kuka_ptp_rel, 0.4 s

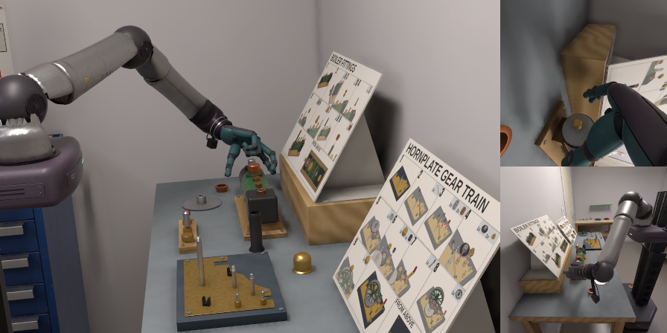R joints -53 79 6 48 114 -82 -117, 533 368 71, 2 -79 -61, 100 3 0, 96, tips 15 -12 123, 23 106 124, 6 105 125, -10 40 66, -22 39 59. Torso joints 814. Base. Camera 416 -1392 584, 6 96 -27, 99 -8 -6

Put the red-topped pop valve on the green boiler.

PTP_REL {A1 -0.76, A2 -3.09, A3 0.81, A4 2.62, A5 -0.93, A6 1.64, A7 -0.69}
GRIP(74.4)
SET_thumb({thumb_x -0.2, thumb_y 17.3, thumb_z 0.8})
SET_index({index_x 0.4, index_y -13.4, index_z 1.0})
SET_middle({middle_x 0.1, middle_y -13.0, middle_z 0.1})
